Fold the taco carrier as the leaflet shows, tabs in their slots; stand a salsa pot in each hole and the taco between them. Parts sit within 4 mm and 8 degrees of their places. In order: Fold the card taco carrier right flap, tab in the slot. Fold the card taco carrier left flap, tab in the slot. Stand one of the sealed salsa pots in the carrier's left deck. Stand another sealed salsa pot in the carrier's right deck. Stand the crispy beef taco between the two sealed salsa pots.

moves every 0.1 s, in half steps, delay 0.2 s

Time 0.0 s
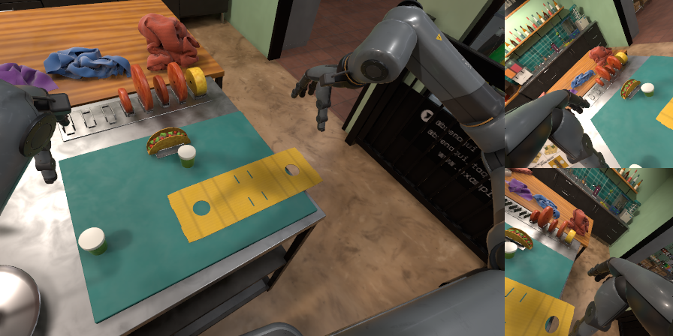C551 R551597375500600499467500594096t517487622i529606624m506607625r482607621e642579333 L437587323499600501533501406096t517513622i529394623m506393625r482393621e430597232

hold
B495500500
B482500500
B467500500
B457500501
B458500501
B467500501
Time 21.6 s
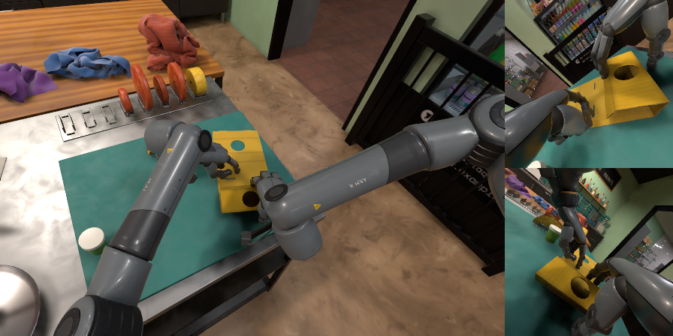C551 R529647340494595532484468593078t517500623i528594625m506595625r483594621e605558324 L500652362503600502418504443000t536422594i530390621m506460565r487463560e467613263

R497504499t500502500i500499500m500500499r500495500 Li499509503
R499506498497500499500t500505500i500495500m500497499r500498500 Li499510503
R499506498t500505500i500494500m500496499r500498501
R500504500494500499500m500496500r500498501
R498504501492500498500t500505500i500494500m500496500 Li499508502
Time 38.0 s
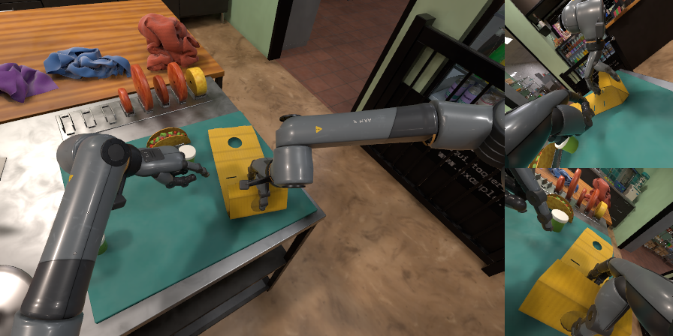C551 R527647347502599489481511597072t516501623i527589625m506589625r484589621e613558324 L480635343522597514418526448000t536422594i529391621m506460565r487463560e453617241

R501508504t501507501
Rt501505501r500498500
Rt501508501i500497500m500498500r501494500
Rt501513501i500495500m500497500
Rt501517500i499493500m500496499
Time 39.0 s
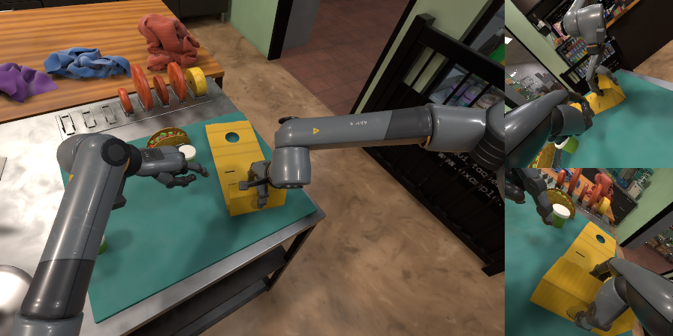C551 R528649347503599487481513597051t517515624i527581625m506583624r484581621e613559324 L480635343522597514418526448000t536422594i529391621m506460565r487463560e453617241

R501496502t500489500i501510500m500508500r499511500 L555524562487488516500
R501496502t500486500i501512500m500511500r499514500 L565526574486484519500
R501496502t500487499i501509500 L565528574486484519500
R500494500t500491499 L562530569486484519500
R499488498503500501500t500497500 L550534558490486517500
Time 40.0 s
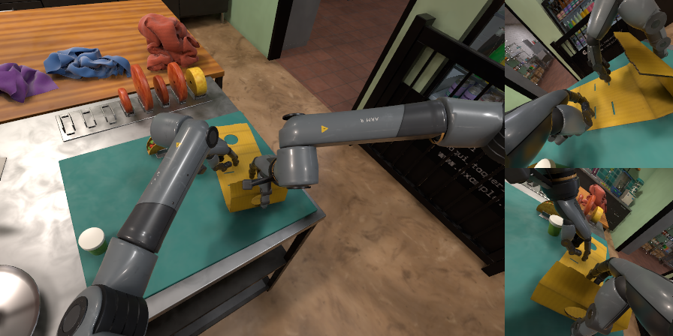C551 R528639346500600497480503598078t517500624i528594625m506594624r483594621e616553322 L499651367501600500426500433000t536422594i530390620m506460565r487463560e468612265

R523436455517490503500 L500518500
R522444461516490501500
R519454468513492501500
R514470478508496502500 Li500503501
R509482489506498501500 L501516502
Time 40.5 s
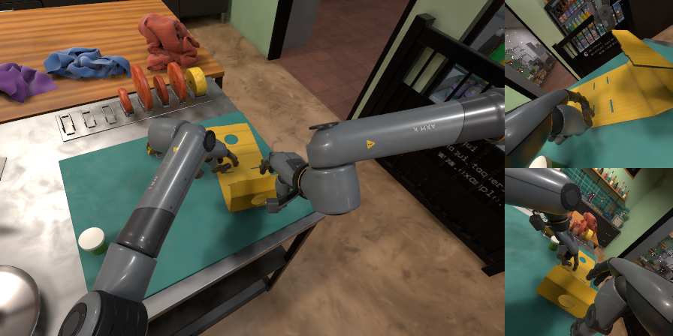C551 R534622335495599514472485595078t517499623i528594625m506594624r483594621e625543317 L499652366502600502426503433000t536422594i530388620m506460565r487463560e468613264

R502494496 L500516500
R498500501 Li500503502
hold
Li500504502
R501508504500498500500e497496499 Li500503501
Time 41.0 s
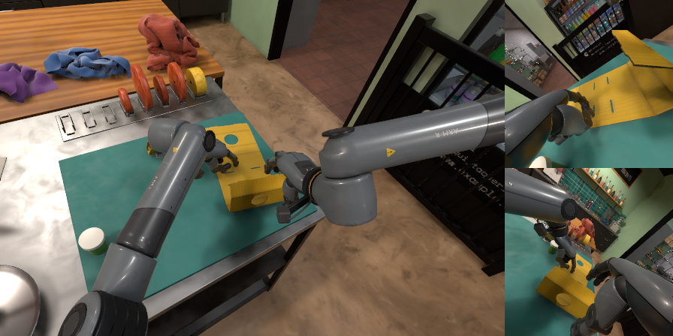C551 R535620333495598517471482594078t517499623i528594625m506594624r483594621e626541316 L499652366503600502426503433000t536422594i530389620m506460565r487463560e468613264

R501530509506496501500
R500548510509496503500
R500550507507498503500 Li500504501
R500540507504500502500
R498528508504500502500
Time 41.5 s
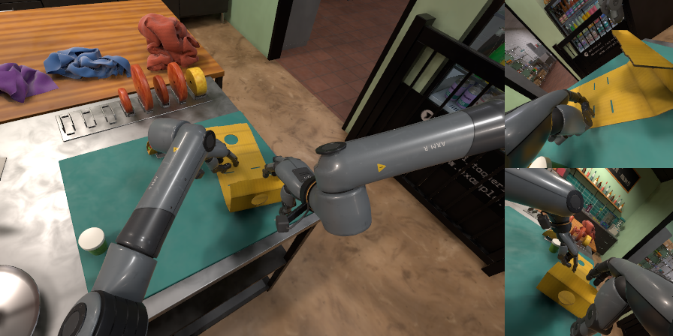C551 R535628334493597521469478592078t517499623i528594625m506594624r483594621e624544318 L499652366503600502426503433000t536422594i530389620m506460565r487463560e468613264

R497520517
R492522530503500501500
R488528540504500499500
R487532541506500501500 Li500504502
R489536537 Li500505502
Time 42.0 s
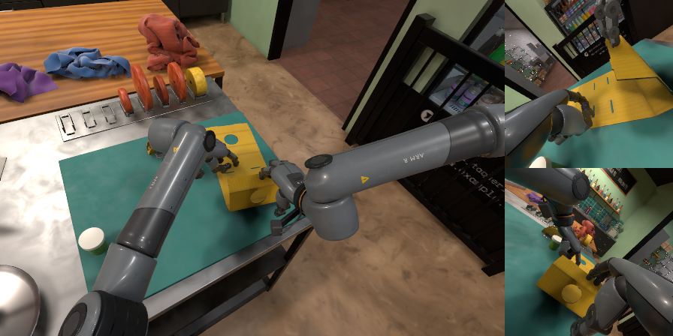C551 R533634340492597525469474592078t517499623i528594625m506594624r483594621e621549320 L499652367503600502426503433000t536422594i530389620m506460565r487463560e468613264

R492538530503500501500
R494538523504500502500
R495532518504500502500
R496528512504500502500
R498524508
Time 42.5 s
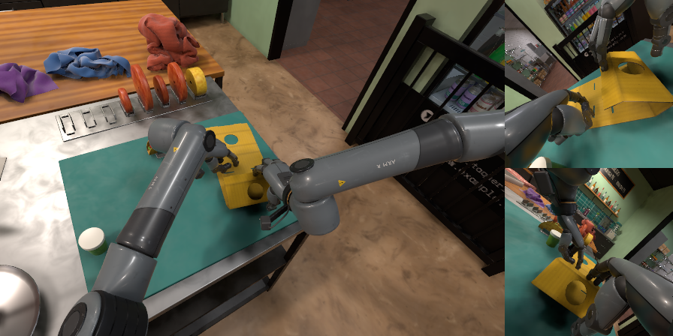C551 R531643347491595528470470590078t517499623i528594625m506594624r483594621e617555323 L499652367503600502426503433000t536422594i530390620m506460565r487463560e468613264

R499520506503500501500i500499500 Li499505502
R499512503
R501506502
Rm500499500
hold
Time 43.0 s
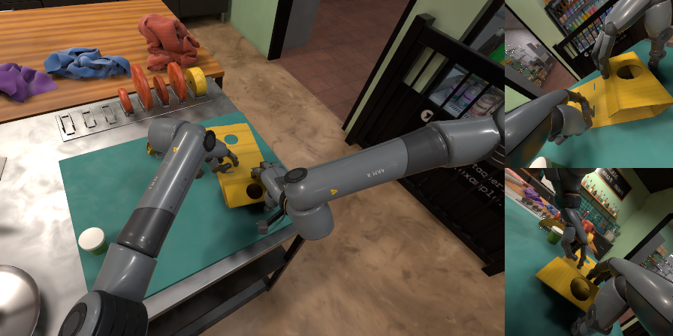C551 R530647348490595531470468590079t517499623i528594625m506595624r483594621e616558323 L499652367503600502426503433000t536422594i530390620m506460565r487463560e468613264

hold
R500500500497500499500t500505500r500497500
Rt500504500i500498500r500495500 Li499506503
R500502500494500499500t500507500i500496500m500498500
R502504499493500497500t500505501
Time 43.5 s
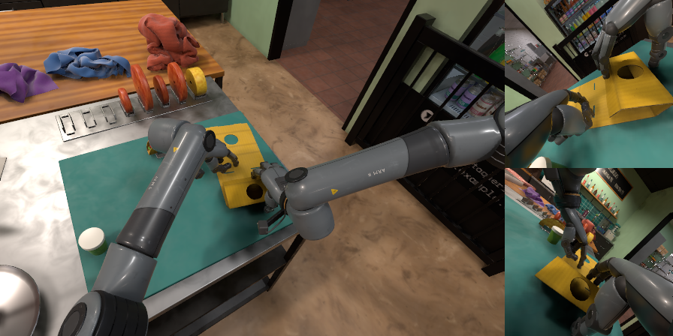C551 R531647347490595530470469590075t517503623i528594625m506594624r483592621e616557323 L499652367503600502426503433000t536422594i530390621m506460565r487463560e468613264

R502504499493500497500t500506500i500495500m500496500r500499500 Li500504502
R500504500492500498500t500505500i500495500m500496500
Ri500495500m500496500 Li500505502
Rt500496500i500497500r500499500 Li500505501
Rt500494500m500497500
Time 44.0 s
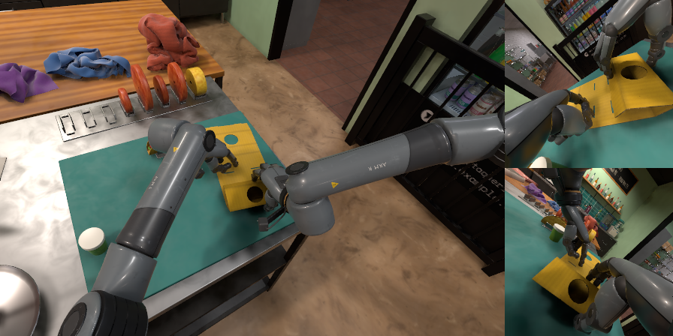C551 R531647347492597524469474592064t517510624i528590624m506591624r484590621e617557323 L499652367503600502426503433000t536422594i530390622m506460565r487463560e468613264

Rt500494500 Li500503501
Rt500498500i500497501 Li500504501
Rm500497501 Li500505501
Li500504501
Ri500497500m500497500 Li499506501
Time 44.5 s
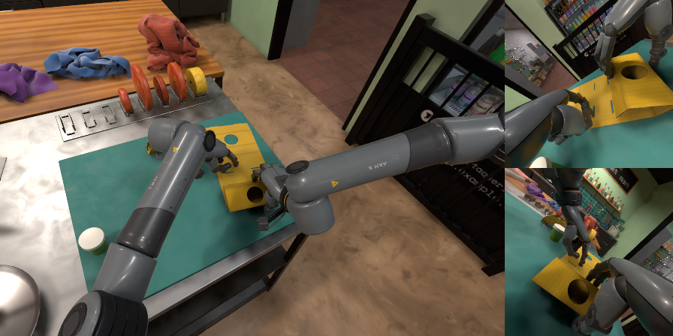C551 R531647347492597524469474592069t517504624i527590625m506590625r484589621e617557323 L499652367503600502426503433000t536422594i530389620m506460565r487463560e468613264

Ri500497500
hold
Li499507502
Rt500503500i500500499m500499500r500497500
R499506506499500498500t500504500i500501500r500495500
R497508509t500504500m500500499 Li499506503
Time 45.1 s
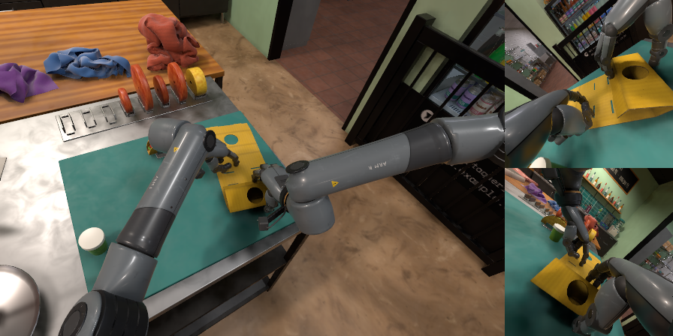C551 R531647347491597524469474592067t517505624i527588625m506589625r484589621e617557323 L499652367503600502426503433000t536422594i530390619m506460565r487463560e468613264

R498506511493500497500t500504500m500500499r500495500
R497506509488500496500t500504500r500501500
R498504511481502494500t500499500m500500501 Li499507503
R498502511474502491500t500504500i500498500m500498501r500499500 Li499506503
R496498515473500492500t500509499i500494500m500496500r500499500
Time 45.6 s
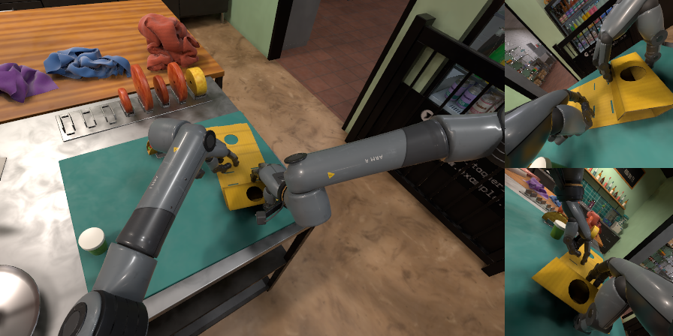C551 R530649348495599516469483594063t517510624i527589625m506589624r484587621e616557323 L499652367503600502426503433000t536422594i530390620m506460565r487463560e468613264

R492498517477500494500t501515499i499492500m500495500r500498500
R494502519481500496500r500498500
R494504519485500496500t501514499i499492500m500494500r500497500 Li500505502
R495504518488500496500i499492500m500493500 L499518498495500506500
R495506518491500497500t501514499r500497500 Li500504501
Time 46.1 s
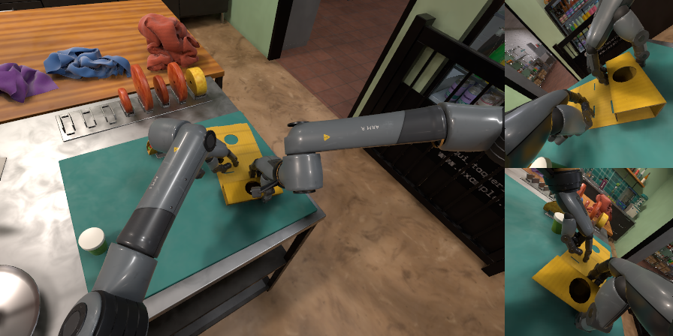C551 R529647352501600498469503595058t517513624i527586625m506587624r484586621e616556323 L499652367502600502426503433000t536422594i530390621m506460565r487463560e468613264

R494506516
R496504515496500501500
Rm500497499r500497500 Li499506502
hold
hold
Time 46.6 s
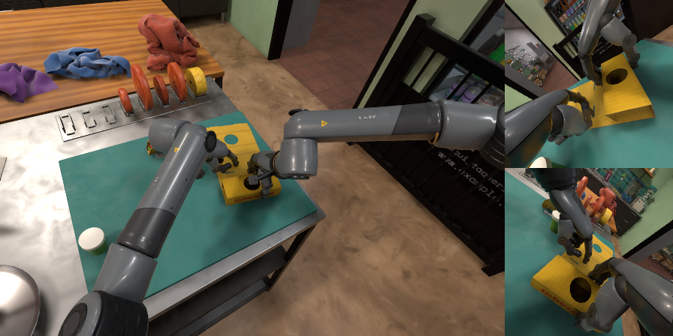C551 R528647354502600492469508595055t516512624i527584625m506584625r484585621e615558323 L499652366502600502426503433000t536422594i530389620m506460565r487463560e468613264

R498506508496500498500t501510499i500498500m500498500r500498500
R498508508492500496500t500503500i500499500m500499500r500499500
R498510508487500495500t500499500i500501500m500501500r500501500
R498512508482500495500t500499500i500502500m500502500r500502500 Li499507502
R500512510481500494500t500499500i500503500m500503500r500503500
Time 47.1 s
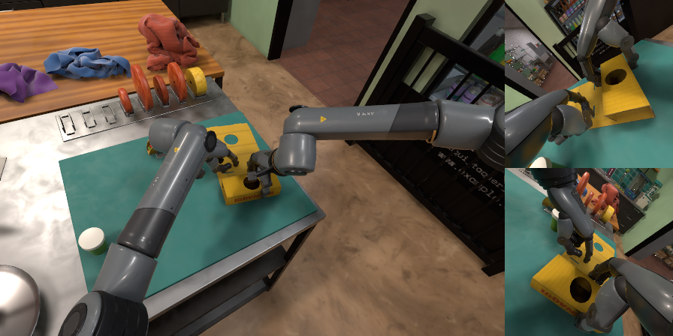C551 R528648354504599486469514594058t516510624i527584625m506584624r484584621e614559324 L499652366502600502426503433000t536422594i530389620m506460565r487463560e468613264

R500510507484500494500t501500500i500502500m500503500r500503500
R501508504488500496500t500501500i500503500m500502500r500501500
R501512504491500497500m500500501
Ri500503500m500499500
Rt500503500i500504500
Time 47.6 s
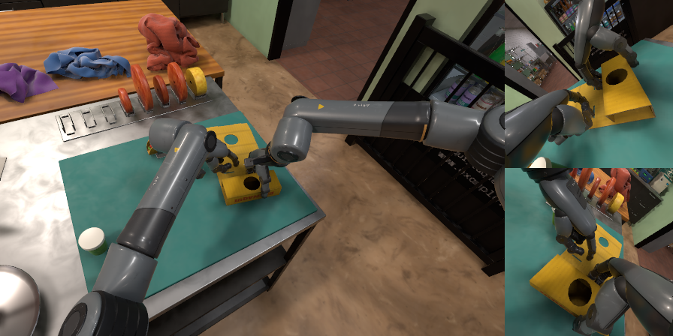C551 R528648355508596474469527591064t516505624i527585625m506587624r484587621e613562324 L499652366502600502426503433000t536422594i530390620m506460565r487463560e468613264

Rt500504500i500505500 Li499507503
Rt500505500
Ri501506500 L497512499
Rt500506500 L488484496
Ri501507500 L479452490496498505500
L478436479502494499500i500501500
Rt500507500i501508500m500501500 L486448461505490494500i500496498
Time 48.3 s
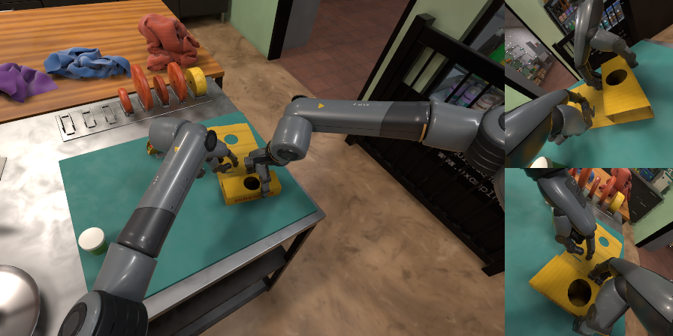C551 R528648355507596474469527591064t516506623i527585625m506586624r484587621e613562324 L498649366501600501426501432000t536422594i529395623m506460565r487463560e466612263

Ri501508500 L497480439510484490500i501494498
Ri501509500 L507508422514482485500
Rt500507500 L510526423516482484500
Ri501509500 L510532437513486486500
Rt501507501i501510500 L508536465506492491500
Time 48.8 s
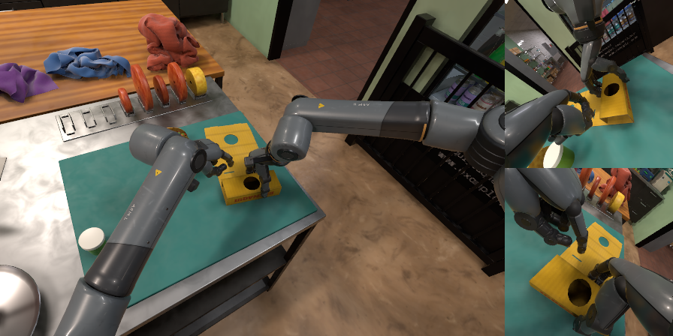C551 R528648355507596474469527591063t516507624i527586625m506587624r484587621e613562324 L497641350508599512436514424000t536422594i530390621m506460565r487463560e458622242

R501514504498500497500 L503536491
R501512502504500499500e499492498 L499526503
R500512500511500502500i501510499e501484497 Li500501500
R501510502515500504500t501500499i501505499r500499500
R501506502514500503500t501502499i500499499m500498500r500496500 Li500503501
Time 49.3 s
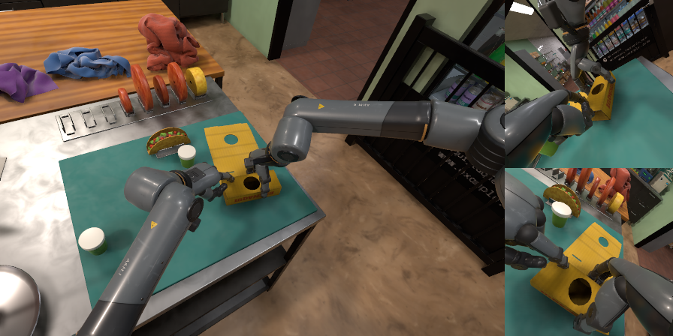C551 R528648354507597478469523592062t516509624i527588626m506587624r484587621e613560324 L498646344513597518442522422000t536422594i530388620m506460565r487463560e459627233

R501504502511500502500t501506499i499492500m500497500 L499512503i500504502
R501502502507500503500t500509500i499492500m500497500
Rt500505500i500497500m500499500r500499500 Li499505502
Rt500505500i500497500m500496500
Rt500503500i500498500 Li499506502
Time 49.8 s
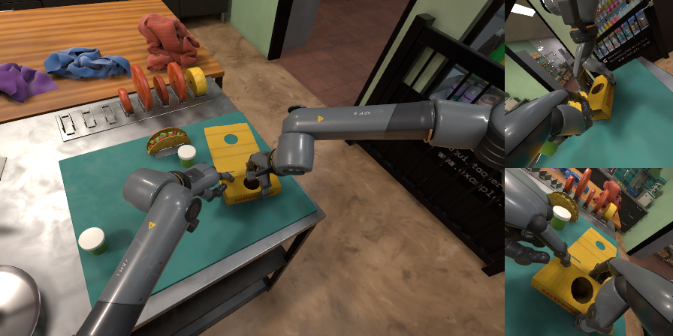C551 R528649354504599488469513594059t517510624i527586625m506586624r484585621e614558324 L498647344514597518442523422000t536422594i530387620m506460565r487463560e459627233

Rt500502500i500499500m500497500
Rt500504500 L496506501i499506502
R499500503t500509500i500497500m500496500 L483478497
Rt500514499i500494500m500495500r500498500 L467450494497504502500i499506503
R499498503499500498500t500515499i500493500 L456448496500516500500i500501501
R499494503495500496500t501516499m500494500 L453466498502526499500i500497499
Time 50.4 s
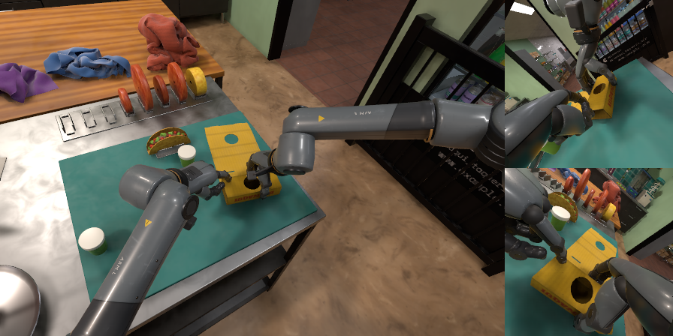C551 R528649355504599487469513594058t517510624i527585625m506584625r484585621e614558324 L495641343513598517440522423000t536422594i529393622m506460565r487463560e456625234

R497484502484502494500i500493500m500493499r500497500 L453482503503530498500
R496472501473506492500 L456490503502530496500
R496466501467508491500 L459494504502530496500
R494466499464508491500 L462494504502528496500
R494468499465508492500 L477496501501518497500
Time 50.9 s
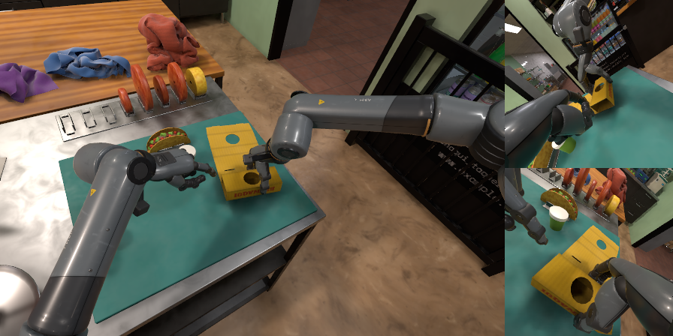C551 R528643355509595470473531591058t517510624i527584625m506584624r484584621e612559324 L483636343520597515422525442000t536422594i529391621m506460565r487463560e452618239

R494470499465510492500 L491498501
R494472499465512492500
R497476495468512493500
R499496477491512497500
R503520459517512500500
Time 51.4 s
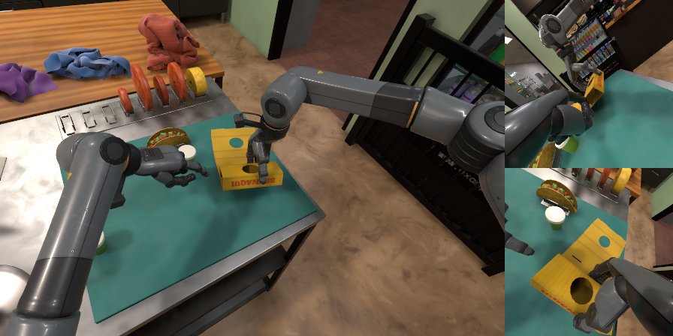C551 R526634354511581443484558580058t517510624i527584625m506584624r484584621e605563324 L479635344522597514418526448000t536422594i529391621m506460565r487463560e452616241

R506530449529512504500
R505530448529512504500
R502532453528510502500
R498532458530510501500
R498534458533510502500e471472493
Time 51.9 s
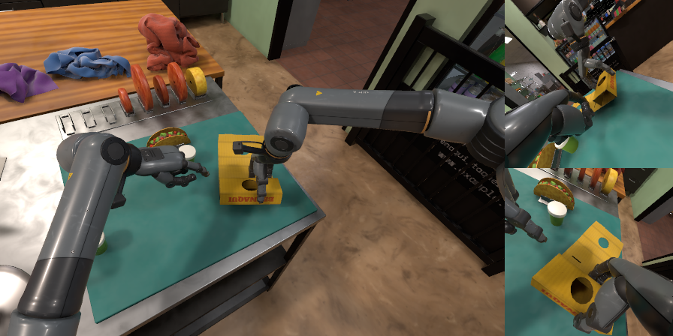C551 R526641342503593463492537592058t517510624i527584625m506584624r484584621e611556323 L480635344522597514418526448000t536422594i529391621m506460565r487463560e452616241

R499532460530510501500
R498524470523506501500
R497514485516504501500
R499506496
hold
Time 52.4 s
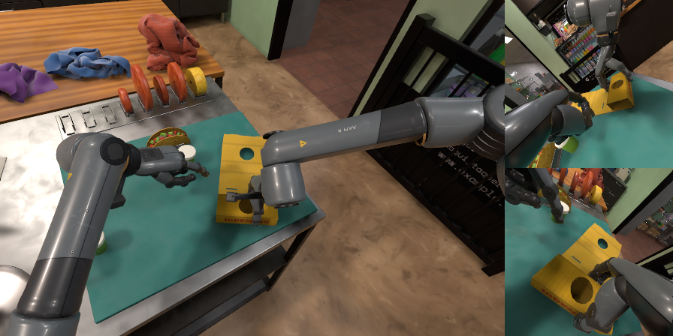C551 R526649334500599486499514599058t517510624i527584625m506584624r484584621e604552322 L479635344522597514418526448000t536422594i529391621m506460565r487463560e452616241

hold
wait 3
R501500497502500499500
R502500496
hold
hold
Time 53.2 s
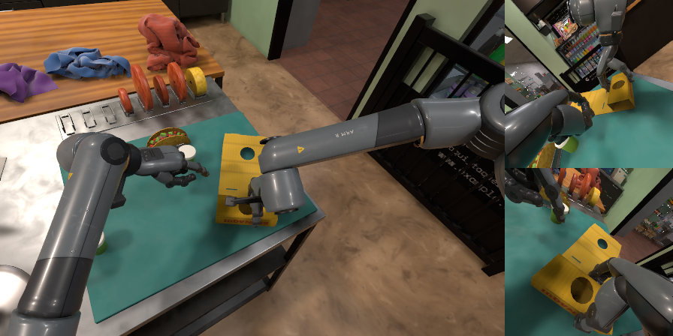C551 R526649334500599487499513599058t517510624i527584625m506584624r484584621e603551322 L480636344522597514418526448000t536422594i529391621m506460565r487463560e452616241

hold
R500498500t500508500i500497500m500497500r500499500 L514504493
Rt499500500i500500501m500499500r500500501 L526508485500498500500
R500496500t500499500i500501500m500501500r500501500 L531508481
R500488500t500499500i500502500m500502500r500502500 L531506481501498502500
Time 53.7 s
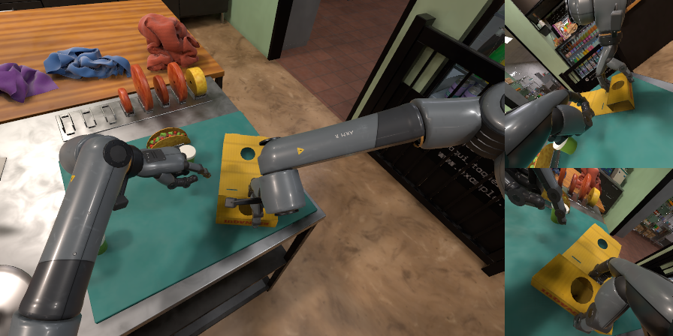C551 R526649334500599487499513599059t517509624i527585625m506584625r484584621e603551322 L482637342522597514419526448000t536422594i529391621m506460565r487463560e452617240

R500460500t500498500i500502500m500503500r500503499 L532508483500498500500
R501434504t500498500i500503500r500503500 L532510483500496500500
R500432532498500501500t500498500i500501500r500502500 L532508483
R500450560497500499500m500501500 L529510482500498500500
R501476589497500499500 L525514487
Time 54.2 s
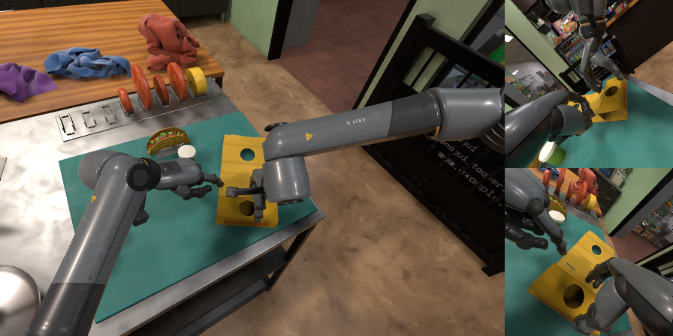C551 R526637337500599487499513599065t517506624i527588625m506587625r484588621e607546321 L491639337521597515420526446000t536422594i529390621m506460565r487463560e453621234

R499496605496500501500 L519518489
R499504608 L514520493
R500504607497500499500 L508520494500498500500
R500504607 L503520498
R500506607498502501500 L500520500
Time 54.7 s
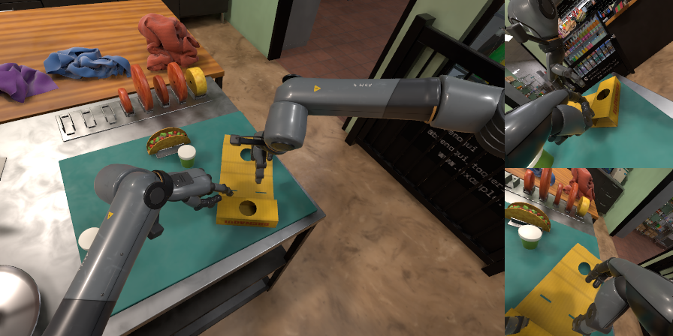C551 R526634364500599483499517599065t517506624i527587625m506588625r484588621e607553323 L495643335521597515421526445000t536422594i529390621m506460565r487463560e454624231

R500506609498502501500 L500520500
R499510605497500499500 L500520500
R498522574496500501500 L499518498
R498536543491500501500 L499520498
R498534526493500500500 L500520500
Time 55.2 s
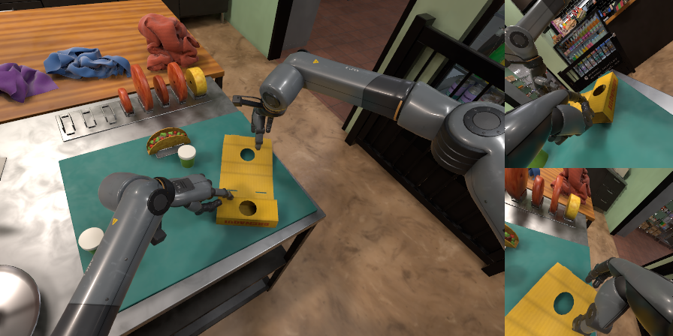C551 R525637390500598479500521598065t517506624i527587625m506588625r484588621e596565324 L495647335522596516421527445000t536422594i530388619m506460565r487463560e455625230

R500524517496500501500 L503518501
R501512509
L503516501
R499502503 Li499506503
hold
